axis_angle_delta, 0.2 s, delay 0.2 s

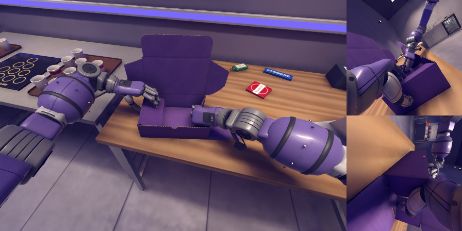R 574 -102 27, 81 -2 -58, 1 100 -1, 0, tips 17 37 122, 20 50 125, 5 47 125, -12 45 120. L 579 97 58, -2 -46 -89, 3 89 -46, 53, tips 15 -14 124, 21 -81 125, 4 -83 125, -12 -79 122. Base. Head 0 49. Camera 178 1 474, 65 0 -76, 0 -100 0

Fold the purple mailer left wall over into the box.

right position: 0.1 -0.3 -1.4; rotation: 0.12 -0.99 0.04 4.0; thumb: 0.3 2.6 -1.3; index: -0.1 -1.8 -0.9; middle: 0.0 -0.9 -0.5; ring: 0.0 -0.2 -0.1
left position: 0.1 0.2 -1.1; rotation: 0.98 -0.20 0.01 11.8; gripper: 4.0; thumb: 0.0 -0.8 0.0; index: 0.0 0.8 0.1; middle: 0.0 0.5 0.0; ring: 0.0 0.5 0.0
base: 0.0 0.0 0.0
head: 0.1 0.0
